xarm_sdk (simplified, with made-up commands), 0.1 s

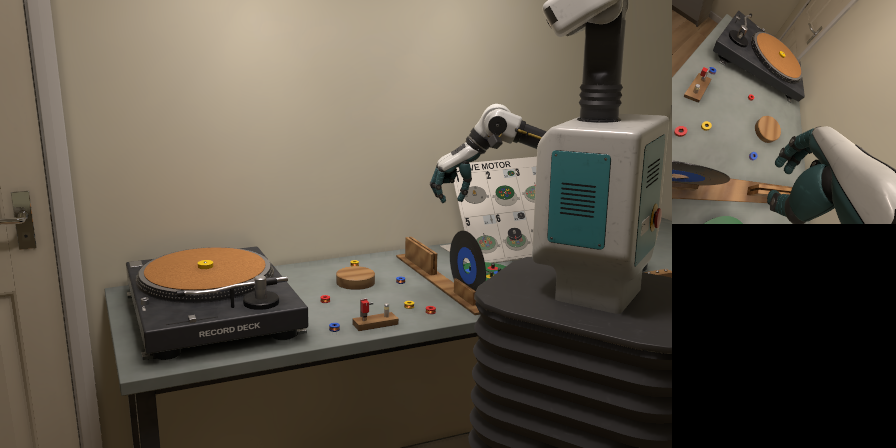R 459 -414 243, 5 -9 -99, 84 55 -1, 28, tips 15 25 125, 24 69 125, 6 68 125, -10 40 67, -22 39 59. Base. Camera -342 1216 716, 56 -78 -29, -82 -58 -1
arm.set_servo_cartesian([458.6, -414.5, 243.2, -179.5, 5.8, 123.3])
arm.set_gripper_position(251)
arm.move_thumb(15.3, 25.2, 124.6)
arm.move_index(23.8, 68.8, 125.4)
arm.move_middle(6.3, 68.2, 125.0)
arm.move_ring(-9.9, 40.0, 66.6)
arm.move_little(-21.6, 39.3, 59.3)
base.move(0.0, 0.0, 0.0)

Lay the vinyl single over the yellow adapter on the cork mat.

arm.set_servo_cartesian([457.7, -413.0, 243.8, -179.4, 5.8, 123.3])
arm.set_gripper_position(246)
arm.move_thumb(15.3, 26.0, 124.1)
arm.move_index(23.8, 68.5, 125.0)
arm.move_middle(6.3, 68.4, 124.7)
arm.move_ring(-10.8, 40.0, 66.1)
arm.move_little(-21.4, 39.3, 59.3)
base.move(-17.0, -7.9, -3.9)
